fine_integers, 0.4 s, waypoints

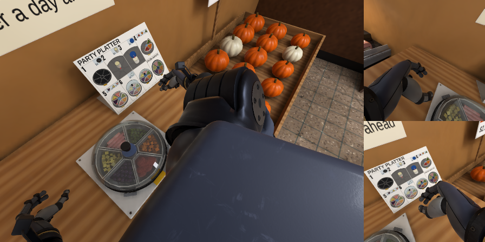R 337 -471 1043, 70 33 -64, 42 -91 0, 7, tips 15 36 124, 24 58 125, 6 58 125, -10 40 66, -21 39 59. L 456 38 1015, 39 -68 -62, -86 -50 1, 50, tips 15 -14 124, 24 -79 125, 6 -79 125, -10 -40 66, -21 -39 60. Base. Head -68 58. Camera 76 -63 1530, 20 -48 -85, -92 -38 0
33674,-47140,104313,-26258,-5842,-12283,717,1526,3585,12428,2407,5805,12530,602,5799,12498,-995,4027,6567,-2149,3896,5940,45568,3829,101515,21620,-12392,10404,5011,1508,-1428,12383,2375,-7930,12536,611,-7948,12539,-975,-4014,6593,-2096,-3875,5987,0,0,0,-11782,10183

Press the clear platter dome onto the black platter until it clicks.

33684,-47139,104289,-26262,-5835,-12282,657,1524,3597,12427,2410,5811,12529,600,5807,12496,-1003,4021,6484,-2114,3920,5960,46375,14481,102425,25018,-7920,11888,4995,1497,-1444,12383,2371,-7927,12538,614,-7982,12495,-980,-4012,6578,-2068,-3866,5994,-3,0,-4,-11765,10180
